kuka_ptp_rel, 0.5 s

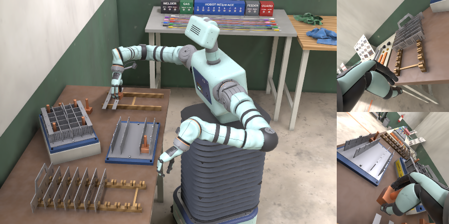R joints 66 66 -34 112 114 -86 27, 508 -168 121, -3 1 -100, 58 82 -1, 32, tips 13 15 105, 18 60 106, 3 60 105. L joints 0 86 23 115 88 -81 64, 478 470 114, 9 1 -100, -96 -25 -9, 14, tips 12 -26 105, 17 -52 106, 4 -53 106. Torso joints 180. Base. Camera 864 1588 1105, -29 -80 -52, -94 33 0

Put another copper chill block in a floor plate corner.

R: PTP_REL {A1 11.06, A2 -17.26, A3 -9.04, A4 -4.67, A5 -7.54, A6 -2.34, A7 11.14}
R: GRIP(17.7)
L: PTP_REL {A1 -0.05, A2 -0.02, A3 0.05, A4 0.04, A5 -0.02, A6 -0.01, A7 0.01}
L: GRIP(14.0)
